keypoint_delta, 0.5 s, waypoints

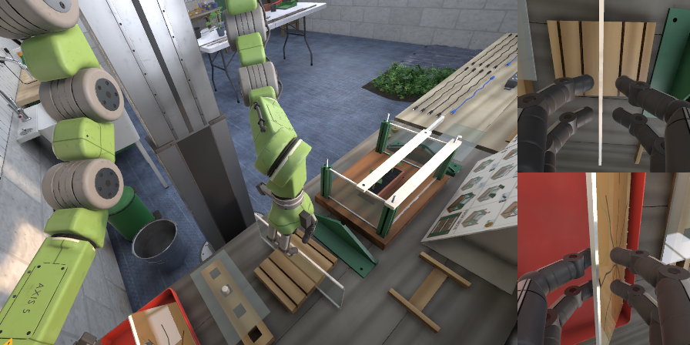R -307 570 68, 31 92 23, 72 -38 57, 11, tips 18 -13 146, 18 14 147, -18 14 146, -18 -13 146. L -1 500 295, 1 100 0, 75 -1 66, 20, tips 18 18 147, 18 -17 147, -18 -17 146, -18 17 146. Base. Camera 661, -11 68 73, 99 17 0

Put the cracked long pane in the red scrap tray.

R493526495476510481504501503t500488500i500510500m500510500r500488500 L497501499502499502496499496t500500500i500500500m500500500r500500500 B500500500
